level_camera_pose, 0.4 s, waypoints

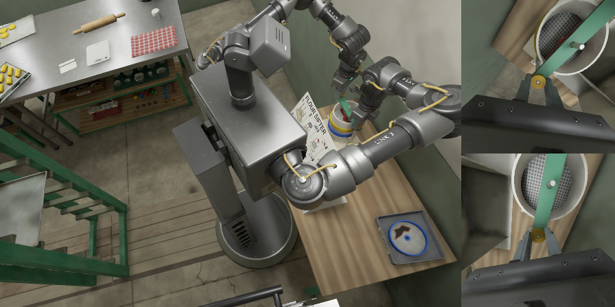R 372 948 605, 0 100 0, 79 0 62, 27. L 333 948 771, 0 100 0, -75 0 -67, 27. Base. Camera 1154, -13 87 47, 99 15 0
R593737401500600500579500562027 L583737443500600500425500433027 B500500500

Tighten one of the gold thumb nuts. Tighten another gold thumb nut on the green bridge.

R593737401500600500600500496000 L583737442500600500400500498000 B501500500
